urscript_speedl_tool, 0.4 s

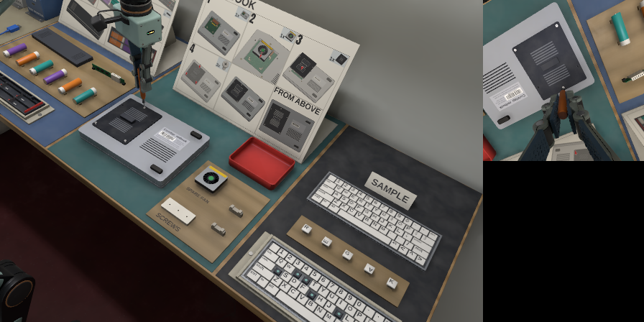R -178 630 827, 0 100 -2, -68 1 73, 11. Base. Camera 739, 7 73 68, 100 -9 0

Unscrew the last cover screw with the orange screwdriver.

speedl(in_tool([0.001, -0.004, -0.014, -0.02, 0.02, 1.62]), a=5)
rq_move(244)
set_base([0.000, 0.000, 0.000])
